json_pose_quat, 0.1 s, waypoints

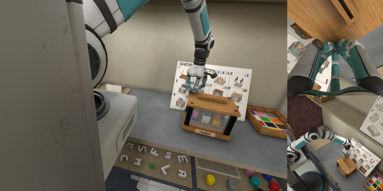R 611 -305 178, 0 0 -100, 16 99 0, 9, tips 0 -13 146, 12 -5 145, 8 9 146, -7 10 145, -11 -4 146. Base. Camera -133 -192 486, 86 20 -46, 25 -97 6
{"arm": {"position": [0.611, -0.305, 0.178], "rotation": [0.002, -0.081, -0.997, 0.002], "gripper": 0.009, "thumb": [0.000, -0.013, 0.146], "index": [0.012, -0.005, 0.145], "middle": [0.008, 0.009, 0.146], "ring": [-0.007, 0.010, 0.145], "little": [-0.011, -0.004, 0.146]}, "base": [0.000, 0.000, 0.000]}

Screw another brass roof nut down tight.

{"arm": {"rotation": [-0.001, -0.209, -0.978, 0.004], "gripper": 0.000, "thumb": [0.000, -0.004, 0.141], "index": [0.000, 0.000, 0.137], "middle": [-0.003, -0.002, 0.137], "ring": [0.001, -0.001, 0.137], "little": [0.003, 0.000, 0.137]}}
